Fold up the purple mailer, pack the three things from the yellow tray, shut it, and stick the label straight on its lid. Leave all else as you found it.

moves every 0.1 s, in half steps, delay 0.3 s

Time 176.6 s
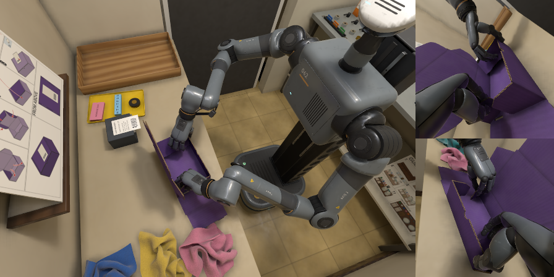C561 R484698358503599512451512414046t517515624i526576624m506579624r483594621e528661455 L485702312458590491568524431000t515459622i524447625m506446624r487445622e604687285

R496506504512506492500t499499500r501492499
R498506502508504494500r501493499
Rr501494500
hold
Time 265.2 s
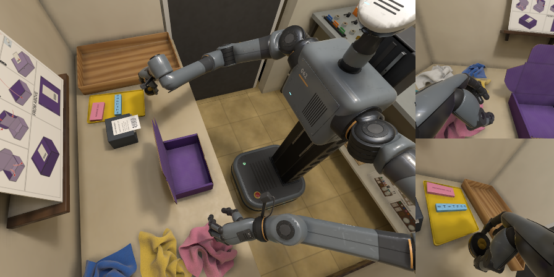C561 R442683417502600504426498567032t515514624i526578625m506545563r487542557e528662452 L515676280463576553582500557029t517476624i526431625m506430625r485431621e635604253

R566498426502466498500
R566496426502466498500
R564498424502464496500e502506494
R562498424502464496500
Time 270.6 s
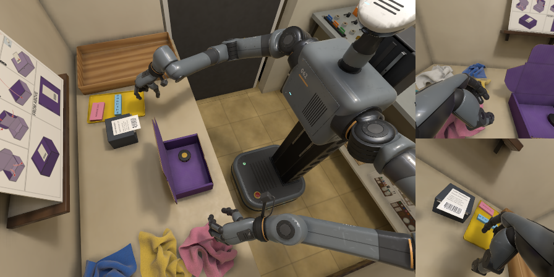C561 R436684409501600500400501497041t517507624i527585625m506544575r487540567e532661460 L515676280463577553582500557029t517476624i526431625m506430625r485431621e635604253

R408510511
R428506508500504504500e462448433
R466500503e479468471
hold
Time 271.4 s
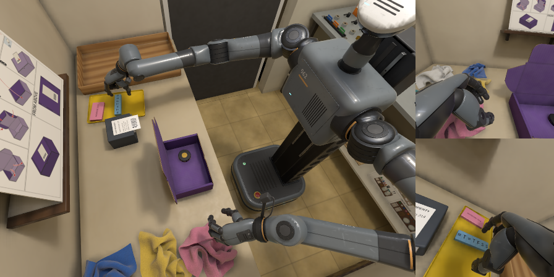C561 R405687413501600500400501502041t517507624i527585625m506544575r487540567e516646437 L515676280463576553582500557029t517476624i526431625m506430625r485431621e635604253

B529500500
B542500500
B549500500
B551500500
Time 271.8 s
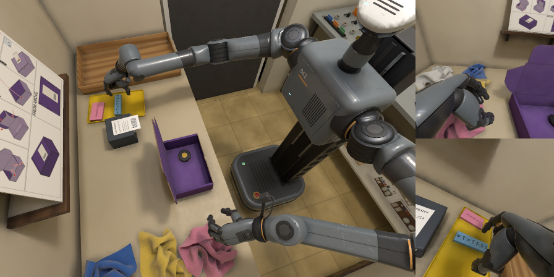C561 R403686413499600500400499502041t517507624i527585625m506544575r487540567e514646437 L514676280463576553582501557029t517476624i526431625m506430625r485431621e632604253

B546500500
B534500500
B518500500
hold
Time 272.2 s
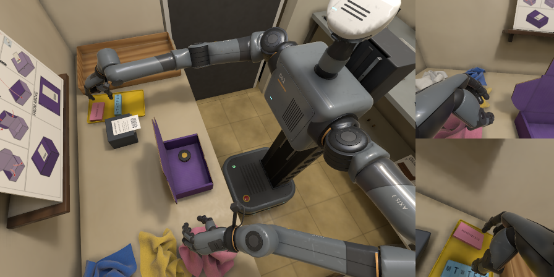C561 R382688406500600500400500502041t517507624i527585625m506544575r487540567e494646430 L493677273463577553582500557029t517476624i526431625m506430625r485431621e613604246

hold
hold
hold
hold
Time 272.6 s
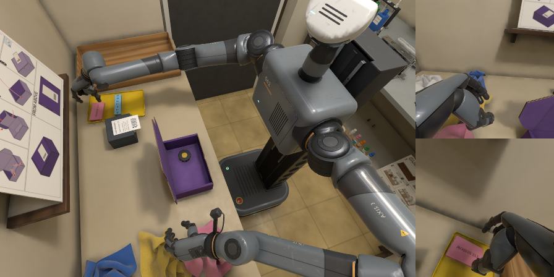C561 R373688403500600500400500502041t517507624i527585625m506544575r487540567e485646427 L483677270464577553582500557029t517476624i526431625m506430625r485431621e603604244

hold
hold
hold
hold
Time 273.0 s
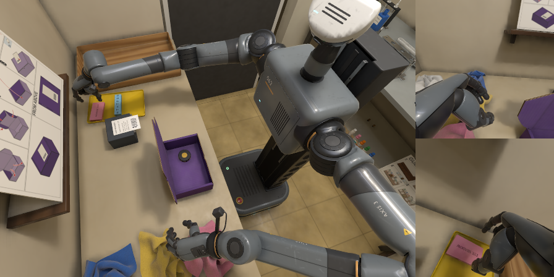C561 R374687403500600500400500502041t517507624i527585625m506544575r487540567e485646428 L484676270463576553582500557029t517476624i526431625m506430625r485431621e604604244

hold
hold
hold
hold
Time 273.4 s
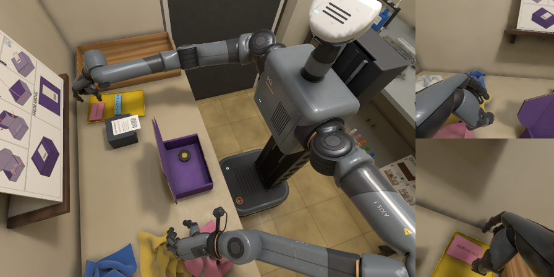C561 R374687403500600500400500502041t517507624i527585625m506544575r487540567e485646428 L485676271463576553582500557029t517476624i526431625m506430625r485431621e604604244

hold
hold
R500544502t500497500i500504500
R502586502500498500500
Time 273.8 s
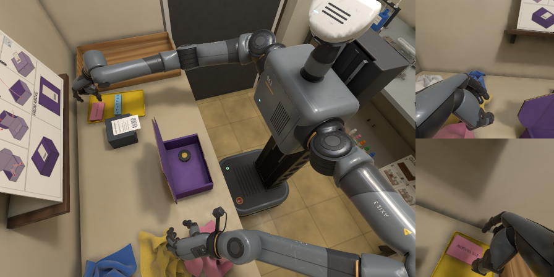C561 R374687403500600500400500502041t517507624i527585625m506544575r487540567e485646428 L484676271463576553582500557029t517476624i526431625m506430625r485431621e604604244

R502588502t500497500
R500564502
R502540502
R504524500
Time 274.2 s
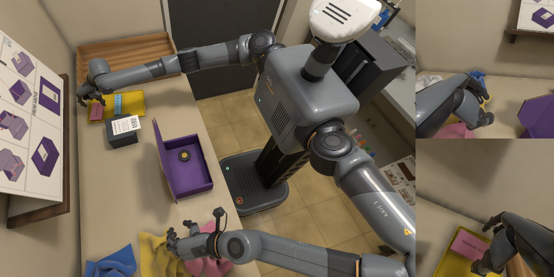C561 R374701404500600500400500501046t517504624i527589625m506544575r487540567e486650425 L484676271463576553582500557029t517476624i526431625m506430625r485431621e604604244

R506516500
R508512502
R506508502
hold
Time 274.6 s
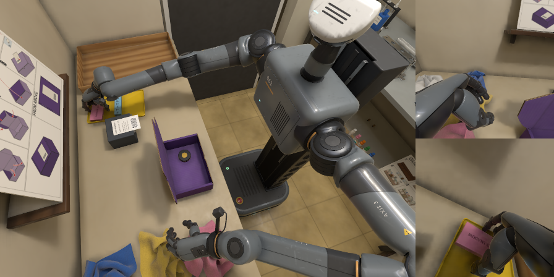C561 R374707404500600500400500501047t517503624i527589625m506544575r487540567e487652423 L484676270463576553582500557029t517476624i526431625m506430625r485431621e604604244

hold
hold
R496502500i500498500
R492502498t500506500i499491500m500500499r500500499
Rt501514500i499485500m500500497r500500497
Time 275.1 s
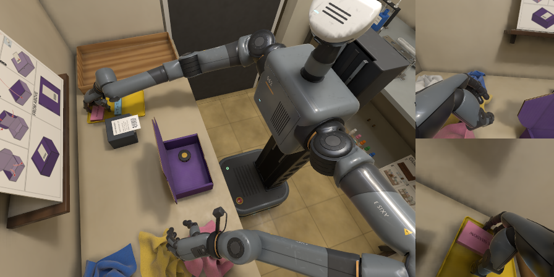C561 R375708404499600500400499501047t517503624i528590625m506544575r487540567e487653424 L485676270463576553582500557029t517476624i526431625m506430625r485431621e604604244

Rt501520499i499480499
Rt501518498i499481498m500500497r500500497
Rt501517498i499482497m500500497r500500497
R500496502t502517498m500500497r500500497
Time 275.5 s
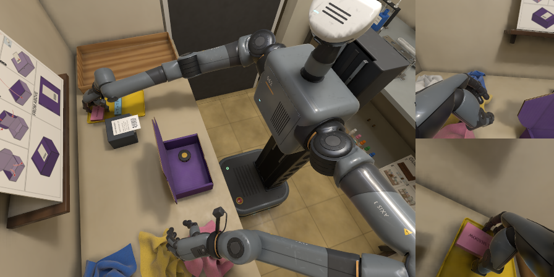C561 R374708403499600500400499501038t517509624i527583625m506544574r487540566e487652422 L484676270463576553582500557029t517476624i526431625m506430625r485431621e604604244

R500486502i499481497m500500497r500500497
R500476500m500500497r500500497
R500470500m500500497
R500450500m500500497r500501498
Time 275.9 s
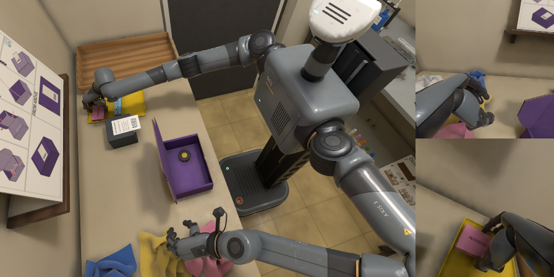C561 R374708403500600500400500501032t516514624i527580625m506544570r487540562e487652422 L484676270463576553582500557029t517476624i526431625m506430625r485431621e604604244

R500434500
R500454500m500501498r500501498
hold
Rt504518498m500501498r500501499
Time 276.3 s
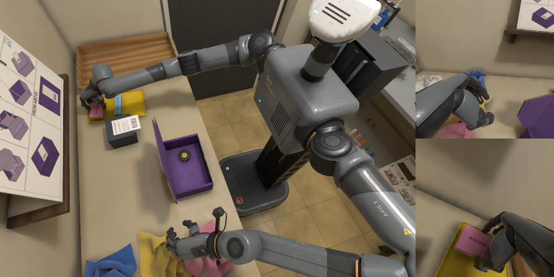C561 R374701404500600500400500501032t516513624i526579625m506544566r487541559e486651425 L484676270463576553582500557029t517476624i526431625m506430625r485431621e604604244

hold
R506498500
R538492507500500498500
R573484516500498496500
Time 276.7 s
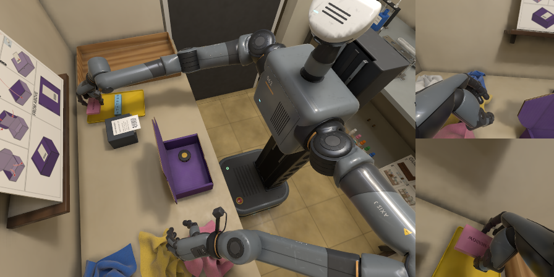C561 R374695404500600500400500501032t516513624i526579625m506545564r487542557e486649426 L484676270463576553582500557029t517476624i526431625m506430625r485431621e604604244

R591480521502498496500
R595476521502498494500
R597478519500498494500
R597478517500496494500
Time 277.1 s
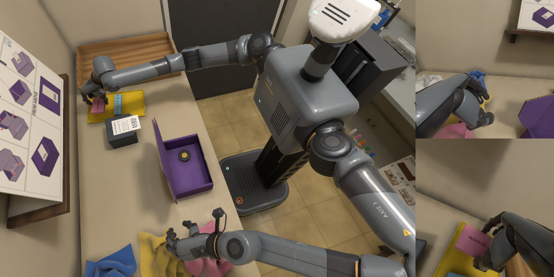C561 R382693405501600500400501501033t517513624i526579625m506545563r487542557e491655437 L484676270463576553582500557029t517476624i526431625m506430625r485431621e604604244

R598480515502496492500
R598480513502498492500
R598484501502498492500
R598488485502496490500
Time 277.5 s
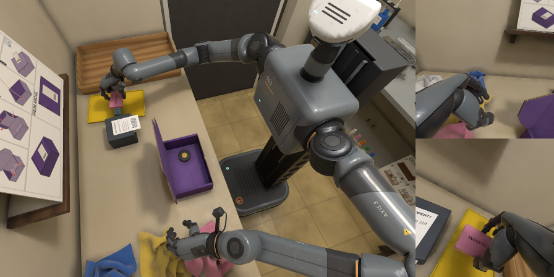C561 R403688410503600501400503499033t517513624i526579625m506545563r487542557e503660454 L484676270463576553582500557029t517476624i526431625m506430625r485431621e604604244

R595492475502494488500
R595494469502494488500
R595494465502496488500e522502515
R593494461502496488500
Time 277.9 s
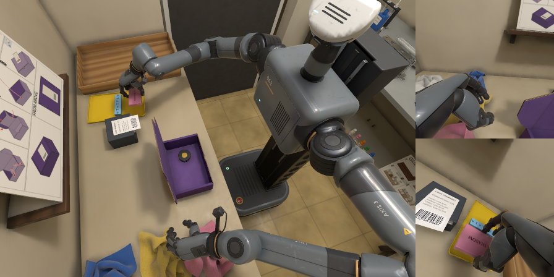C561 R425685410507600503400508497033t517513624i526579625m506545563r487542557e513662465 L484676271463576553582500557029t517476624i526431625m506430625r485431621e604604244

R589496451502496490500
R584500441502496492500
R578500434500494494500
R574500428500494496500
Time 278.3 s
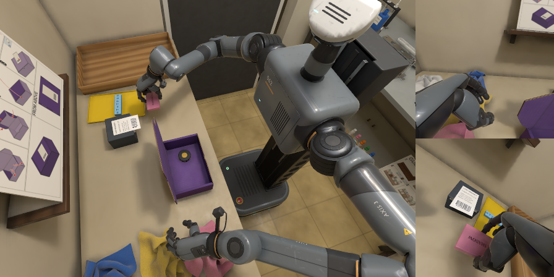C561 R446683403514599505401515494033t517513624i526579625m506545563r487542557e519663468 L484676271463576553582500557029t517476624i526431625m506430625r485431621e604604244

R570500424500494496500
R564500420500496496500
R551500414498496500500
R541500409498496504500
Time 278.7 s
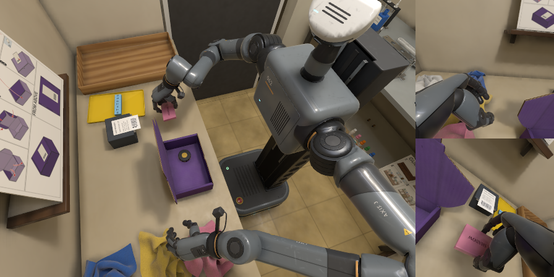C561 R464683389518598506402518490033t517513624i526579625m506545563r487542557e518667464 L484676271463576553582500557029t517476624i526431625m506430625r485431621e604604244

R535502405496496506500
R529502403496496508500e458506425
R527504401496496508500
R527504403496496508500
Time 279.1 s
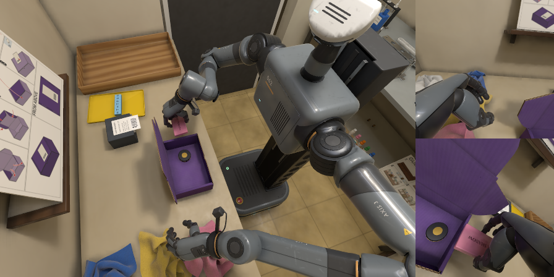C561 R476683370517598506402518487033t517513624i526579625m506545563r487542557e510671451 L484676271463577553582500557029t517476624i526431625m506430625r485431621e604604244

R527506403494498510500
R525512403494500514500
R523528411494500514500
R520546423496500512500e498502448
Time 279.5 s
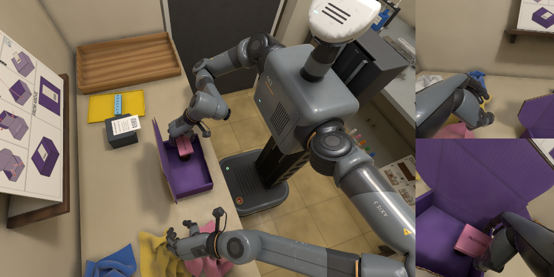C561 R483684346510599504402510484033t517513624i526579625m506545563r487542557e500673429 L484676270463576553582500557029t517476624i526431625m506430625r485431621e604604244

R513570452496500506500e505508478
R505590482e514516510
R502582500
R500560504t503516498i499485498r500501500
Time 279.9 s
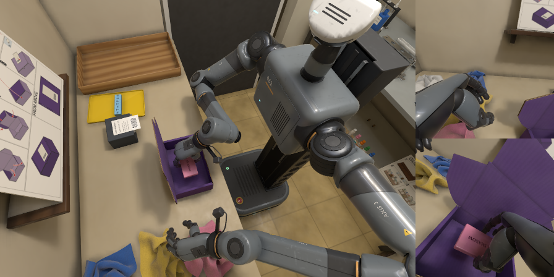C561 R487690329501600501401501484033t517513624i526579625m506545563r487542557e500673417 L484676270463576553582500557029t517476624i526431625m506430625r485431621e604604244

R498534504500500500500t501507499i499494499
Rt500499500i500501500r500499500
Rt500499500r500499500
R500502502500500500500t500499500i500502500
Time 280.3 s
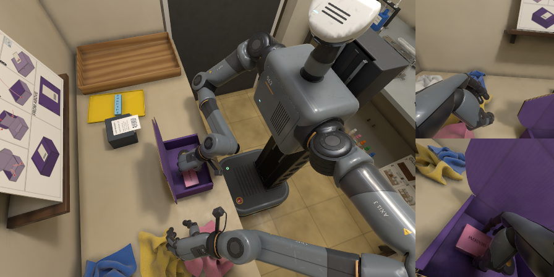C561 R488707326500600500401500484033t517513624i526579625m506545563r486542557e502676419 L484676271463577553582500557029t517476624i526431625m506430625r485431621e604604244

Rt500499500i500503500
Rt500496500i500505500m500500501
Rt500493500i501509500m500499505r500499505
R498502500t500495500i501510500m500500506r500498506
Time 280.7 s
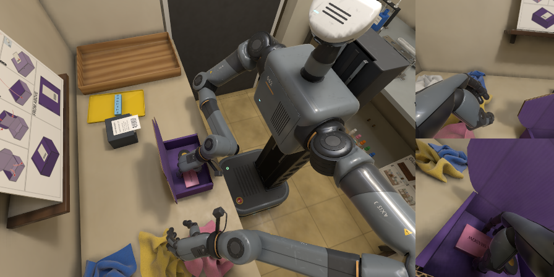C561 R488708326500600500401500484036t516510624i527580625m506545563r487542557e503676420 L485676270463576553582500557029t517476624i526431625m506430625r485431621e604604244

Ri501509500m500500506r500498506
Rm500500506r500500505
Rm500499505r500500504
Ri500501500m500499504
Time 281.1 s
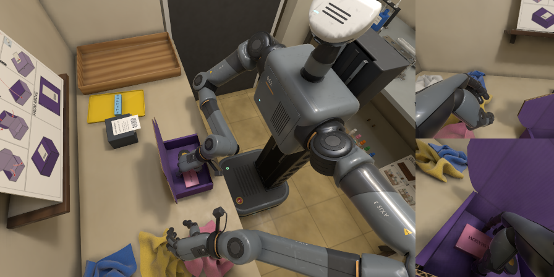C561 R488708326500600500401500484045t516505624i527587625m506544567r487541561e503676420 L485676270463576553582500557029t517476624i526431625m506430625r485431621e604604244

Rm500500502
Ri500499500
R500498500
R500464500i500498500
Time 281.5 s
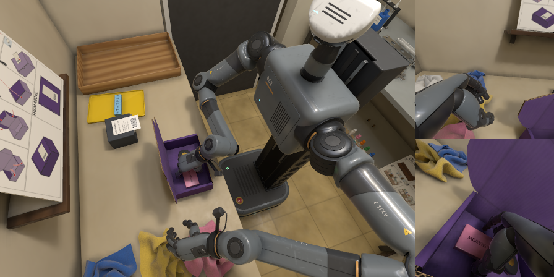C561 R488708326500600500401500484047t516504624i528592625m506543574r487540566e503676420 L484676270463576553582500557029t517476624i526431625m506430625r485431621e604604244

R498420498i500499500
R496402512500500498500t500505500i499493500e480478489
R493408532502502496500t501510500i499488500e480478503
R484434561504506492500t500506500i499494500e485480530
R477464587506510486500i500496500e482470567
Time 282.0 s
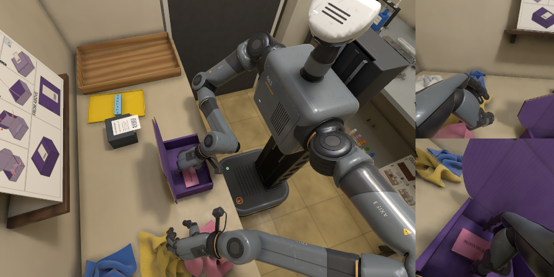C561 R488699326500600500401500484047t516504624i528590625m506544575r487540566e501675418 L484676270463576553582500557029t517476624i526431625m506430625r485431621e604604244

R473482601506510486500t500497500e493472588
R471490603504508488500t500501500i500497500e511484592
R473496601504506490500
R471496603504504490500t500503500
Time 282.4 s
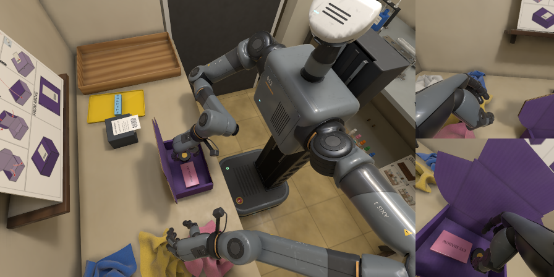C561 R485685339506600502401506488035t517511624i527581625m506544575r487540566e497670425 L485676270463576553582500557029t517476624i526431625m506430625r485431621e604604244

R469496603504502490500t500501500i500498500
R467498601504502490500t500508499i499491499m500500498r500500499
R457500595504502494500t500502500i500499500m500500501r500500501
R447498588i500503500m500500501
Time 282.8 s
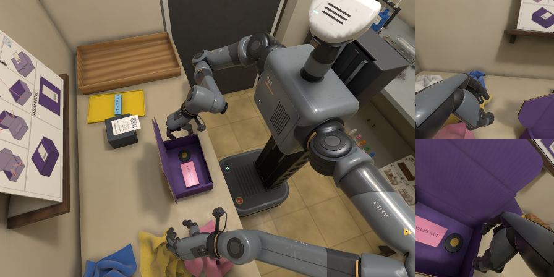C561 R479683362514599504401515492033t517512624i526579625m506544575r487540566e502667446 L484676270463576553582500557029t517476624i526431625m506430625r485431621e604604244

R436498582502502500500t500498500m500500501r500500501
R430500578500504502500
R426500572500504504500
R422500568500504506500e515476526
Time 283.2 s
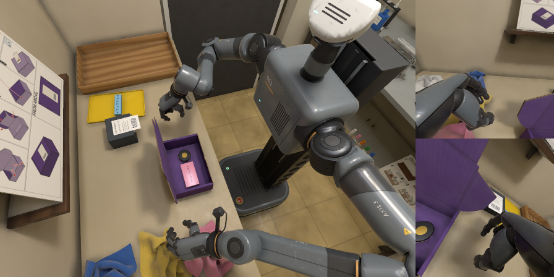C561 R469683383519598505402519494028t517515624i526576625m506544575r487540567e512662463 L484676271463576553582500557029t517476624i526431625m506430625r485431621e604604244

R418502560500504506500
R412504555498502508500
R407506547498502510500
R405506543498504510500
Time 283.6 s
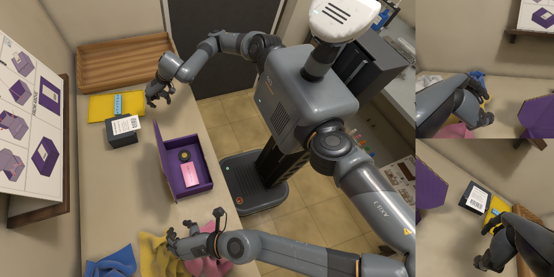C561 R452683399517598505402517496030t517514624i526578625m506544575r487540567e517657471 L484676271463576553582500557029t517476624i526431625m506430625r485431621e604604244

R405506539498502510500
R405508535498502510500
R403514523498504510500
R400520509496504512500
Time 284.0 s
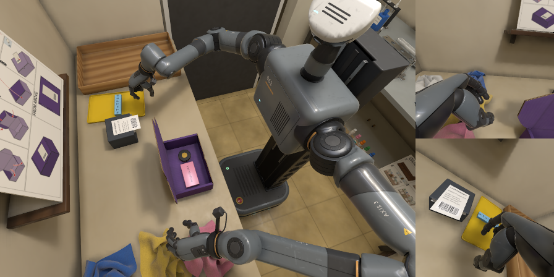C561 R432684410512599503401512498030t517514623i526578625m506544575r487540567e515655470 L484676271463576553582500557029t517476624i526431625m506430625r485431621e604604244

R400526497496502512500
R404528491498502512500
R436518490
R478506493
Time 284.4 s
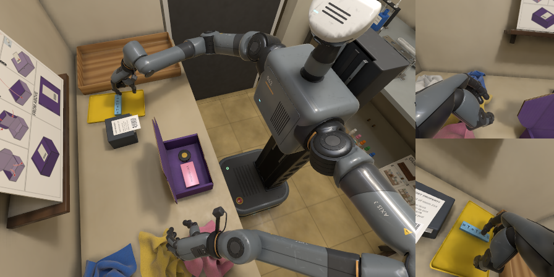C561 R410687415506600501400506500030t517514623i526578625m506544575r487540567e507656463 L484676271463577553582500557029t517476624i526431625m506430625r485431621e604604244

R498500496500500504500
hold
R502502498
R500522498
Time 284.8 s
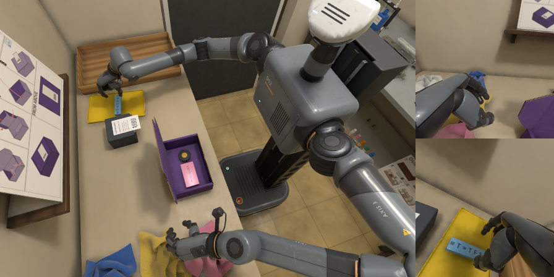C561 R395691414501600500400501501030t517514623i526578625m506544575r487540567e500656454 L484676270463577553582500557029t517476624i526431625m506430625r485431621e604604244

R500546500
R500556502
R500558504
R500552502
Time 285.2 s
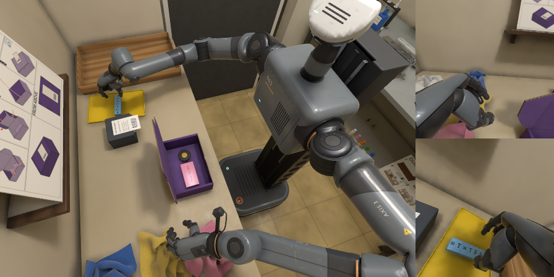C561 R396693414500600500400500501030t517514623i526578625m506544575r487540567e501657454 L484676270463576553582500557029t517476624i526431625m506430625r485431621e604604244

R500544500e504508496
R500526498
hold
R502504500
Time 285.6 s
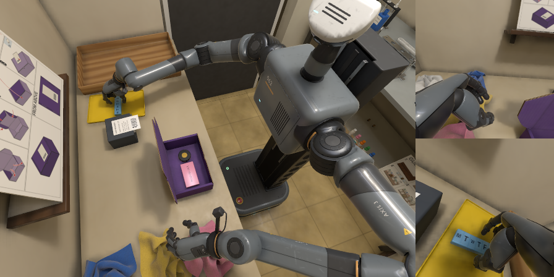C561 R395705414500600500400500501030t517514623i526578625m506544575r487540567e502661452 L484676271463576553582500557029t517476624i526431625m506430625r485431621e604604244

Rt500503500i500499500
Rt500508500i499493500
Rt500513500i499488500
Rt500511500
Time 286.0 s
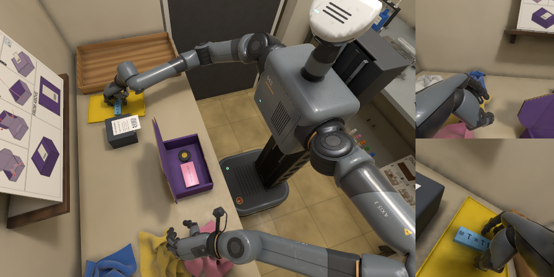C561 R395708414500600500400500501030t517514623i526578625m506544575r487540567e502662452 L485676271463576553582500557029t517476624i526431625m506430625r485431621e604604244

Rt500510500i499488500
Rt501502499i500495499m500500499r500500499
Rt501509497i499489496m500500497r500500497
Rt502516495i498483494
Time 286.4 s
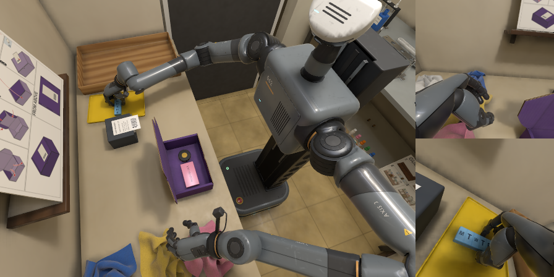C561 R395708414499600500400499501015t516525624i526570625m506544575r487540567e502662452 L485676270463576553582500557029t517476624i526431625m506430625r485431621e604604244

R502502500i499485495m500500497r500500497
R502484500t503518495i499483495m500500497r500500497
R500460500m500500497r500500497
R498438500m500500497r500500497
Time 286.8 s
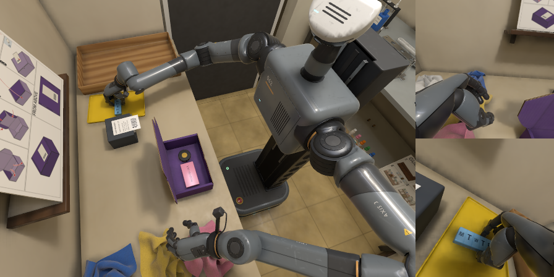C561 R395708414499600500400499501014t516526623i525568624m506544573r487540565e502662452 L484676270463576553582500557029t517476624i526431625m506430625r485431621e604604244

R500432500
R500454500m500500497r500500497
R500484500
Rm500500497r500501498
